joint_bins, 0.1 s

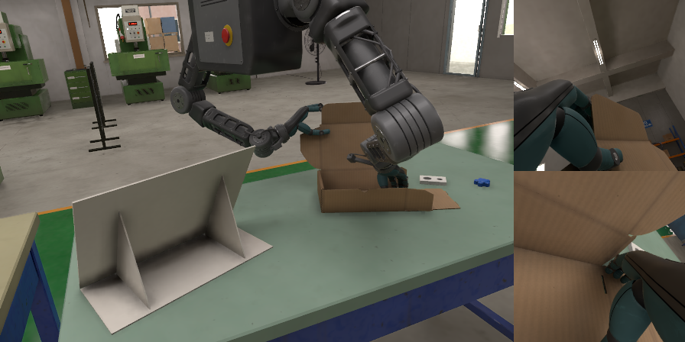R joints -3 46 -50 110 -5 -46 46, 356 -187 5, 3 -9 -100, 94 35 0, 96, tips 14 -24 116, 20 120 115, 3 121 114, -13 120 113. L joints -17 36 -64 112 -126 -61 137, 283 16 227, 85 -45 -27, -33 -7 -94, 38, tips 25 -20 124, 20 -73 126, 4 -72 125, -13 -73 121. Torso joints 506. Base. Camera -525 -903 521, 47 81 -35, 85 -52 -7

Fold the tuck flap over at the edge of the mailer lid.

128 128 128 128 128 128 128 255 128 128 128 128 128 128 128 128 128 128 128 128 128 128 128 128 127 127 129 92 128 128 128 128 128 128 128 128 128 128 128 128 128 128 128 128
